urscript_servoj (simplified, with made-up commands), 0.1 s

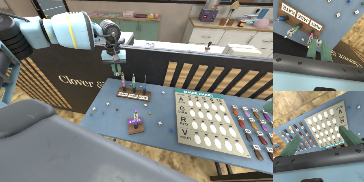R joints 130 57 -83 114 -69 108 -120, 399 -280 1179, 0 0 -100, 0 100 0, 110. L joints 129 47 -113 91 -76 83 -113, 528 305 1042, 0 0 -100, -45 89 0, 14. Torso joints 468. Base. Head 22 47. Camera 146 30 1386, 63 26 -73, 38 -92 0
right: servoj([2.2649, 1.0024, -1.4543, 1.9830, -1.2069, 1.8776, -2.0916])
right: rq_move(0)
left: servoj([2.2527, 0.8269, -1.9721, 1.5878, -1.3304, 1.4402, -1.9787])
left: rq_move(223)
set_torso([0.468])
set_base([0.000, 0.000, 0.0000])
set_head([0.3917, 0.8247])

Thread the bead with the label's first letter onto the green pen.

right: servoj([2.2664, 1.0026, -1.4531, 1.9829, -1.2059, 1.8782, -2.0914])
left: servoj([2.2320, 0.6943, -1.9238, 1.4607, -1.2988, 1.4743, -2.0982])
left: rq_move(233)
set_base([0.000, 0.000, -0.0001])
